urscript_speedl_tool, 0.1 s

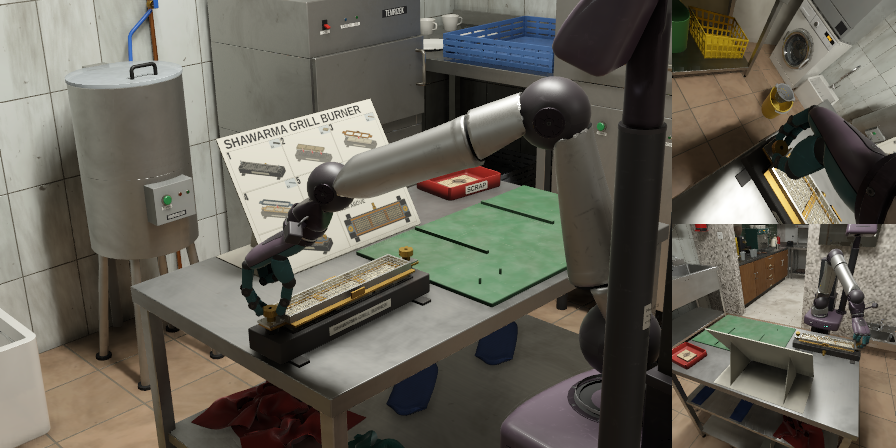R -137 660 1353, 1 100 0, -95 1 31, 19, tips 16 29 124, 24 62 125, 6 62 126, -10 41 57, -21 41 52. Base. Camera 751, -2 36 93, 100 5 0

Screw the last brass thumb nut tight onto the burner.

speedl(in_tool([-0.003, 0.006, 0.000, 0.02, 0.01, 1.54]), a=5)
rq_move(244)
set_thumb([0.000, 0.000, 0.000])
set_index([0.003, -0.011, 0.001])
set_middle([0.000, 0.000, 0.000])
set_ring([0.000, 0.000, 0.000])
set_little([0.000, 0.000, 0.000])
set_base([0.000, 0.000, 0.00])
